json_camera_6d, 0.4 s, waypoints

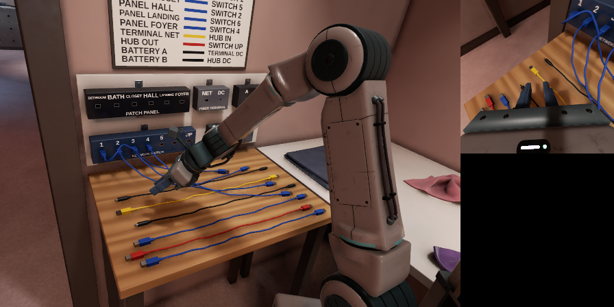R -196 90 789, -77 53 36, 12 -43 89, 24. Base. Camera 555, 11 -89 -45
{"arm": {"position": [-0.196, 0.090, 0.789], "rotation": [-0.628, -0.730, -0.270, 0.121, -0.434, 0.893], "gripper": 0.024}, "base": [0.000, 0.000, 0.000]}

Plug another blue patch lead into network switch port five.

{"arm": {"position": [-0.187, 0.162, 0.731], "rotation": [-0.591, -0.582, -0.559, -0.339, -0.449, 0.826], "gripper": 0.024}, "base": [0.000, 0.000, 0.000]}
